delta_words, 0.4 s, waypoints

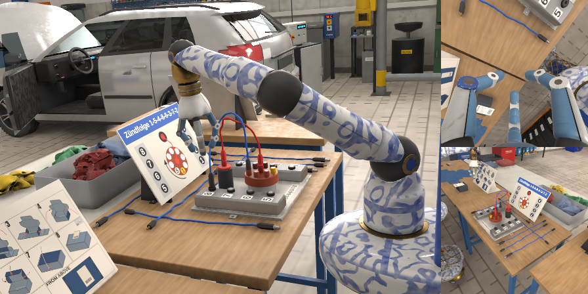R -84 376 1218, 9 100 3, 91 -7 -41, 42, tips 0 -29 147, 25 15 146, -25 14 147. Base. Camera 1496, -3 30 95, 100 9 0

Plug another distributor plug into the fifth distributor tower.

R left 1 down 1 away 2 tipaway 0 open 1t500499500i500500500m500500500 B549468500
